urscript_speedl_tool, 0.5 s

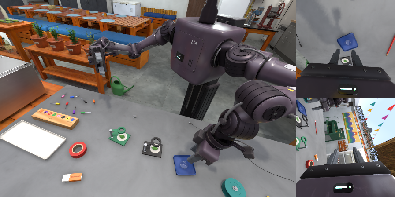R -174 263 504, 36 -13 -93, -9 -99 10, 46. L 188 450 242, -23 97 13, -49 0 -87, 37. Camera 1384, 4 64 77, 100 -6 0

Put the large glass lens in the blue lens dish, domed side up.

speedl(in_tool([0.000, 0.000, 0.000, 0.00, 0.00, 0.00]), a=5) # right
rq_move(148) # right
speedl(in_tool([0.010, -0.011, -0.048, 0.00, 0.00, 0.00]), a=5) # left
rq_move(169) # left
